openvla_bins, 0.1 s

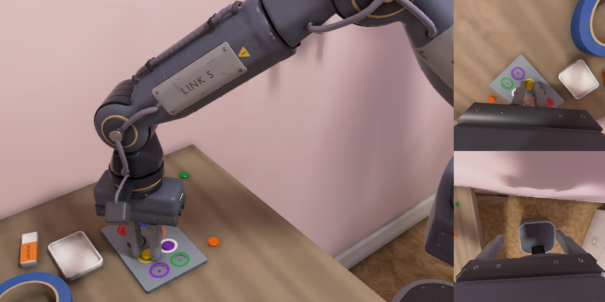R 204 -246 902, 0 82 57, 69 -41 60, 110. L -116 141 706, -1 82 57, -98 -11 15, 17. Camera 1299, 1 -82 -57

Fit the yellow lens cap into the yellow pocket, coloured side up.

128 128 128 128 128 128 255 127 129 129 128 128 128 25
